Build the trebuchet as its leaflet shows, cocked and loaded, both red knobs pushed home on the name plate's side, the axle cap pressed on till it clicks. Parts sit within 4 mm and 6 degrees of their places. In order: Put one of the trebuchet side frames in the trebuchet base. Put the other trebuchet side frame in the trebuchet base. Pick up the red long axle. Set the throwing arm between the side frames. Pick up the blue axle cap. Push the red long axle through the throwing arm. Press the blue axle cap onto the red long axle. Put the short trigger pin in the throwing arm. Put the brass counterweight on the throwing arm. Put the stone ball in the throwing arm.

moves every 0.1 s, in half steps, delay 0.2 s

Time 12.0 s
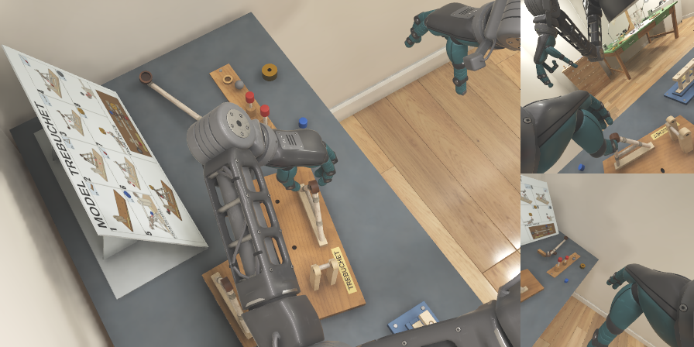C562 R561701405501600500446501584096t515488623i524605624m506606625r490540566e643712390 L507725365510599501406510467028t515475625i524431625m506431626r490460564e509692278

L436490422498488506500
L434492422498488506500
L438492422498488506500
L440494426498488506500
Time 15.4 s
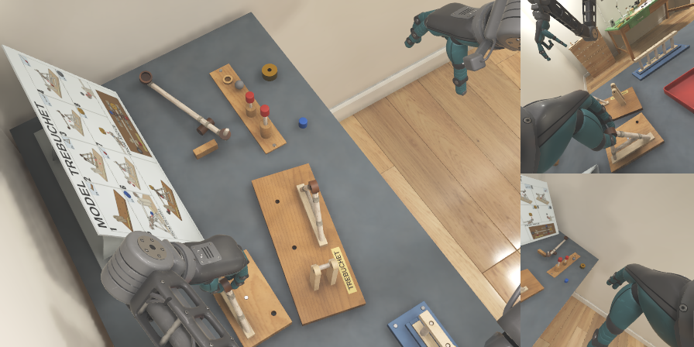C562 R561701405501600500446501584096t515488623i524605624m506606625r490540566e643712390 L475736327499600500415499447008t515466625i524442626m506442626r490460566e512680253

Lt501486495i499505497m500506497
L500496500t501487496i499506498m500507497r500500497
L500484500i499506498r500500497
L500470500
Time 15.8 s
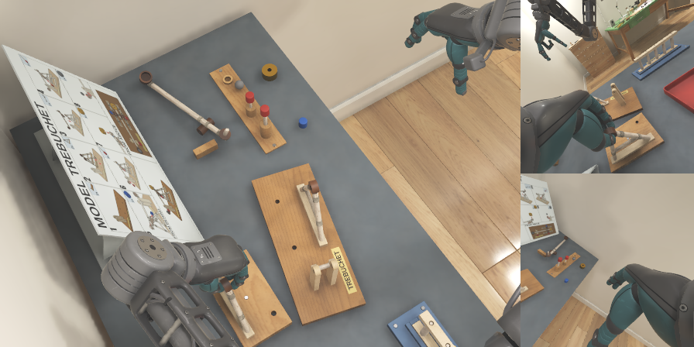C562 R561701405501600500446501584096t515488623i524605624m506606625r490540566e643712390 L475736327499600500415499447006t516464624i524443626m507443626r490460564e512680253

L504458506500502500500r500500497
L510454518500504498500
L524458540500508496500m499507497r500499497
L534468558500510494500
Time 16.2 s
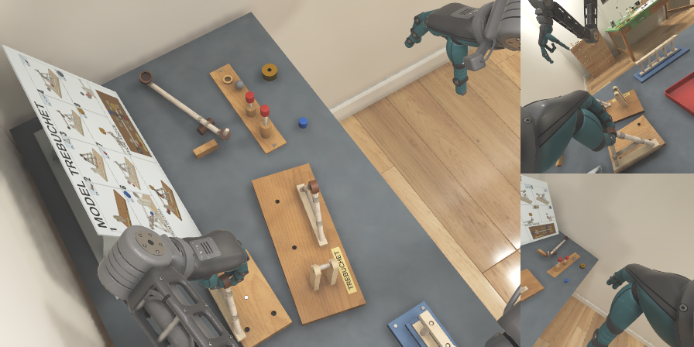C562 R561701404501600500446501584096t515488623i524605624m506606625r490540566e643712390 L475730328499600500415499447006t516464624i524443626m507443626r490460561e512679252

L542482572502512494500
L546494578502514494500r500499498
L550500582502514494500
L550500584502514492500
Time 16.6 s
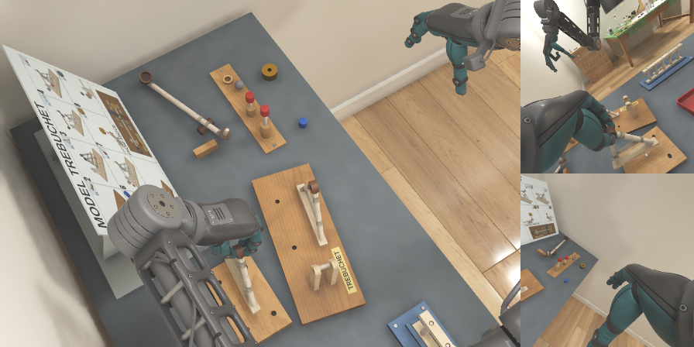C562 R561701405501600500446501584096t515488623i524605624m506606625r490540566e643712390 L482724339503600501411503454006t516464624i524443626m507443626r490459558e508679259

L546504578502514492500r500498499
L542508572502512494500
L536520560500510496500
L528532546500508496500
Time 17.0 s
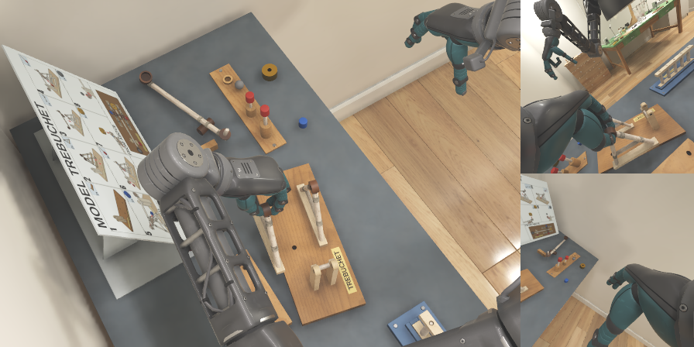C562 R561701405501600500446501584096t515488623i524605624m506606625r490540566e643712390 L492724356508600501407508463006t516464624i524443626m507443626r490458556e507687273

L516534526
L506528510502502500500
L500516502
hold
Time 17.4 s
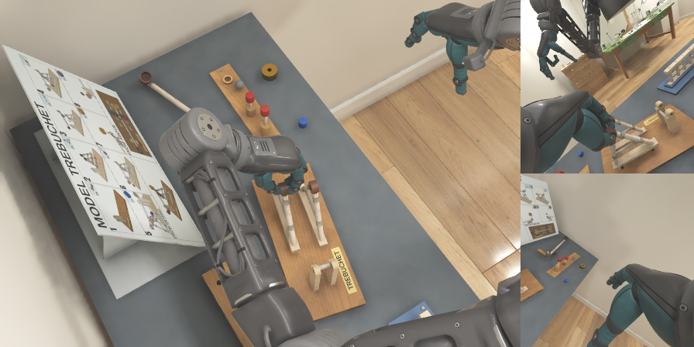C562 R562701405501600500446501584096t515488623i524605624m506606625r490540566e643712390 L499729366511599500406510469006t516464624i524443626m507443626r490456555e509692284

hold
hold
L502504500500498500500
L504506500502496502500
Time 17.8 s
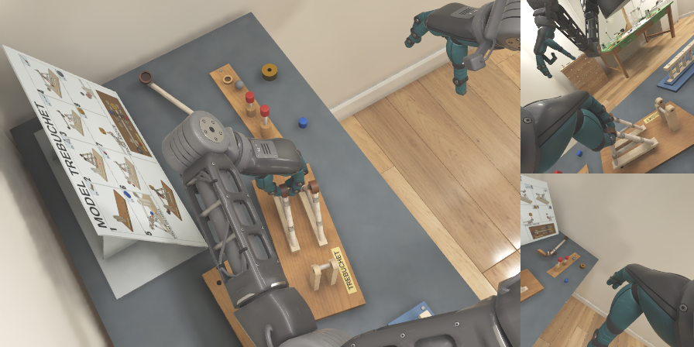C562 R561701405501600500446501584096t515488623i524605624m506606625r490540566e643712390 L499731367510599501405510469006t516464624i524443626m507443626r490456555e509693284

L504510500502496504500
L502512498502496502500
L502514500
L500514500
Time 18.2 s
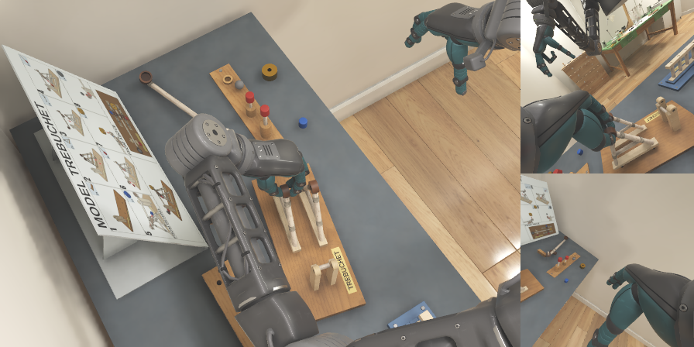C562 R561701405501600500446501584096t515488623i524605624m506606625r490540566e643712390 L499733367509600502406509467006t516464624i524443626m507443626r490456555e509693282

L500514500
L500512500
L500508500
hold
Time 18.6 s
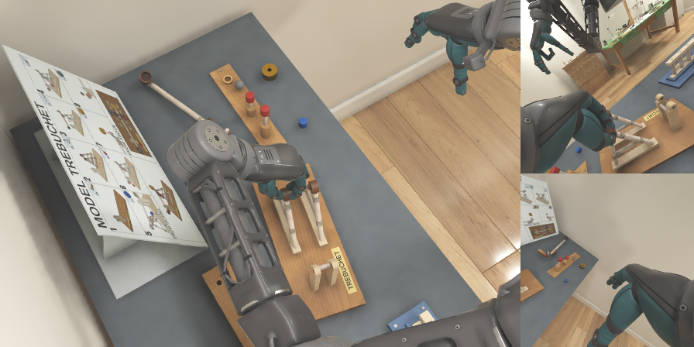C562 R561701405501600500446501584096t515488623i524605624m506606625r490540566e643712390 L499736367509600503406509467006t516464624i524443626m507443626r490456555e510694282

hold
hold
R496506498500490500500t500511501i500485501m500488500e510498516 Lt501494498i499503499m499504498
R492516494500480500500e522496532 L500500500500502500500t501500500i500501500m500501500
R490524494500468500500t500513501i500487500m500488500e534492546 L502498500t500502500i500498500m500498500
